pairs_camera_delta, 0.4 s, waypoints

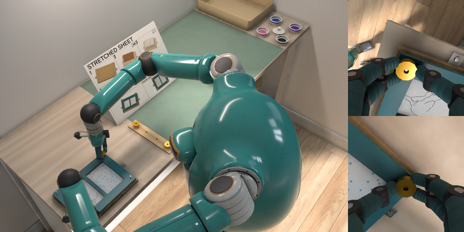R -288 148 1409, 2 67 75, -8 -74 67, 17, tips 0 -19 145, 12 14 146, -12 15 146. L -309 351 1228, 1 68 74, -92 -28 27, 17, tips 0 20 145, 12 -15 146, -12 -13 146. Base. Camera 1990, -2 -67 -74

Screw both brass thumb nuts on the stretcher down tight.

R: position x=+0 y=+0 z=+0 rotation rx=+0.9 ry=+33.2 rz=+37.1 grip=-15 thumb thumb_x=+0 thumb_y=+17 thumb_z=-7 index index_x=+0 index_y=-14 index_z=-6 middle middle_x=+0 middle_y=-14 middle_z=-5 | L: position x=-3 y=+1 z=-1 rotation rx=+0.3 ry=+34.4 rz=+37.8 grip=-15 thumb thumb_x=+0 thumb_y=-20 thumb_z=-9 index index_x=+0 index_y=+19 index_z=-8 middle middle_x=+0 middle_y=+17 middle_z=-7 | base forward=+0 left=+0 turn_left=+0.0
